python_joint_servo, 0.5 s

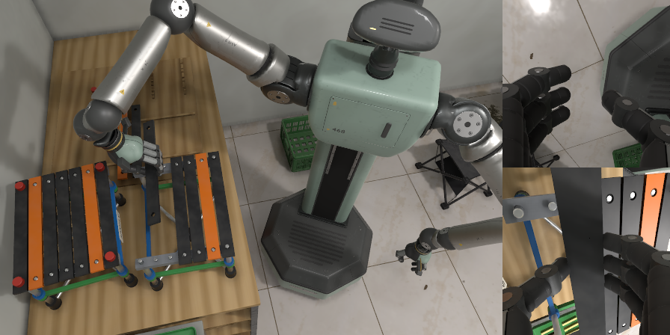R joints -15 134 -13 90 -69 63 -23, 375 -531 1126, -19 33 -93, -43 82 38, 28, tips 0 -23 144, 23 22 147, 0 22 146, -23 22 146. L joints 40 55 -132 95 -4 -31 -155, 154 354 534, 0 0 -100, 0 -100 0, 30, tips 0 25 145, 23 -23 146, 0 -23 146, -23 -23 146. Torso joints 755. Base. Camera 848 -80 2050, -51 -17 -84, -31 95 0
right.servo_j([-0.259, 2.345, -0.219, 1.579, -1.206, 1.099, -0.405])
right.gripper.move(0.028)
right.move_thumb(0.000, -0.023, 0.144)
right.move_index(0.023, 0.022, 0.147)
right.move_middle(0.000, 0.022, 0.146)
right.move_ring(-0.023, 0.022, 0.146)
left.servo_j([0.706, 0.959, -2.298, 1.656, -0.076, -0.538, -2.709])
left.gripper.move(0.030)
left.move_thumb(0.000, 0.025, 0.145)
left.move_index(0.023, -0.023, 0.146)
left.move_middle(0.000, -0.023, 0.146)
left.move_ring(-0.023, -0.023, 0.146)
torso.move(0.755)
base.move(0.000, 0.000, 0.000)

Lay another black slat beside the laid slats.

right.servo_j([-0.472, 2.325, 0.100, 1.549, -1.164, 1.053, -0.174])
right.gripper.move(0.013)
right.move_thumb(0.000, 0.006, 0.131)
right.move_index(0.023, 0.005, 0.141)
right.move_middle(0.000, 0.006, 0.141)
right.move_ring(-0.023, 0.006, 0.141)
left.servo_j([0.708, 0.964, -2.299, 1.663, -0.075, -0.541, -2.712])
left.move_thumb(0.000, 0.024, 0.144)
torso.move(0.754)
